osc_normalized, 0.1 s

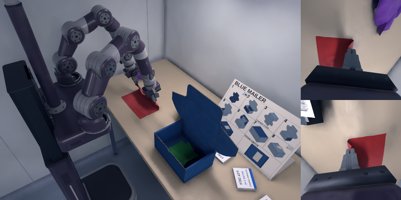R 460 -29 95, 23 9 -97, -97 1 -23, 2. L 458 193 96, 23 0 -97, 97 0 23, 2. Base. Camera -64 -870 951, 38 65 -66, 85 -53 -3

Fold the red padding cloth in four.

[-0.069, -0.008, -0.018, 0.037, -0.040, 0.013, 0.99, -0.061, -0.003, -0.025, 0.000, -0.047, 0.013, 1.00, 0.000, 0.000, 0.000]
